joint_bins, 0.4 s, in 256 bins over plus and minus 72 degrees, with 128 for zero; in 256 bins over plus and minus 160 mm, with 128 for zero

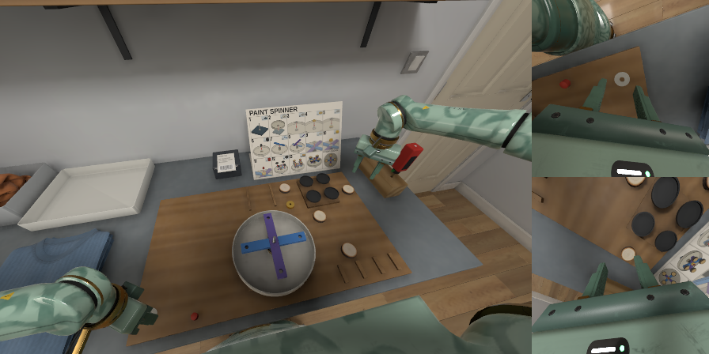R joints 100 64 -110 87 -113 90 -140, 478 -432 170, -1 0 -100, 71 71 -1, 48. L joints 79 69 -121 140 71 -79 74, 236 268 60, 0 -1 -100, 50 87 -1, 48. Torso joints 387. Base. Head -12 47. Camera 128 -16 604, 67 -14 -73, -20 -98 0

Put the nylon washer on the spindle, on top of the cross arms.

128 128 128 128 128 128 128 111 126 127 128 125 125 131 127 112 128 128 128 128 128 128
